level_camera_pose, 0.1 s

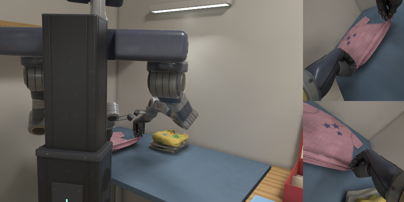R -61 426 1416, -5 100 6, -62 -8 78, 0, tips 14 49 120, 23 54 125, 2 56 126, -13 49 122, -27 51 109. L -210 426 1224, -4 100 7, 44 8 -90, 0, tips 16 -50 119, 17 -58 125, 4 -54 123, -12 -53 122, -27 -54 110. Base. Camera 484, 1 16 99, 100 -4 0
R485607604495600506438492578000t500500500i500500500m500500500r500500500l500500500 L447606556496600507544508410000t500500500i500500500m500500500r500500500l500500500 B500500500

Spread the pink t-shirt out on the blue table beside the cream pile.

R485606604t505523487i497483492m502489494r500501500 L447606556496600507543508410000t503480489i502519492m500505497r500499500
